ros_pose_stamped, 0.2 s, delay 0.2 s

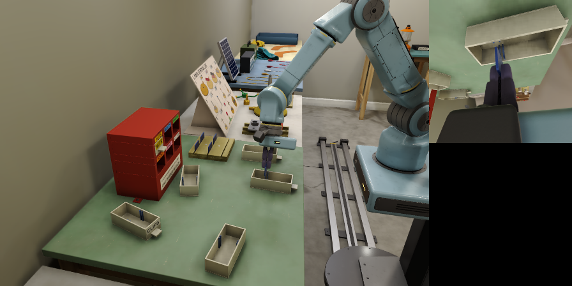R 497 248 73, 2 37 -93, -100 6 0, 1. Base. Camera 449 1073 552, 22 -87 -45, -97 -24 -1
pose: {position: {x: 0.4973, y: 0.2476, z: 0.0733}, orientation: {x: -0.673, y: 0.715, z: 0.130, w: 0.140}}
gripper: {position: 0.0014}
base: {forward: 0.0000, left: 0.0000, turn_left: 0.000}

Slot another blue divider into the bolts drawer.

pose: {position: {x: 0.4970, y: 0.2485, z: 0.0671}, orientation: {x: -0.669, y: 0.717, z: 0.133, w: 0.142}}
gripper: {position: 0.0000}
base: {forward: 0.0000, left: 0.0002, turn_left: 0.000}
